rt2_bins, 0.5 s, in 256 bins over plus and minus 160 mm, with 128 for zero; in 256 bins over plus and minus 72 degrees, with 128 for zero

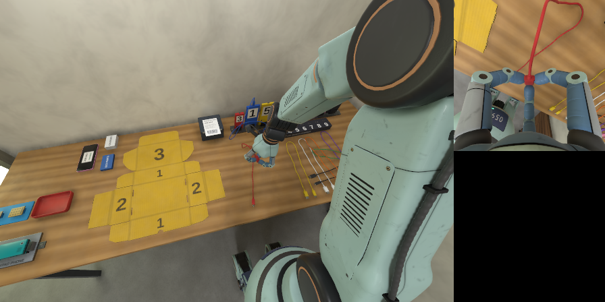R 376 -18 917, 8 13 -99, 1 -99 -13, 15, tips 0 -16 132, 13 9 131, -13 7 131. Base. Camera 43 192 1509, 56 -14 -82, -24 -97 0

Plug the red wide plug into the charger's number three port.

0 179 91 141 110 111 193 254 128 128 128 128 128 128 127 129 129 128 128 128
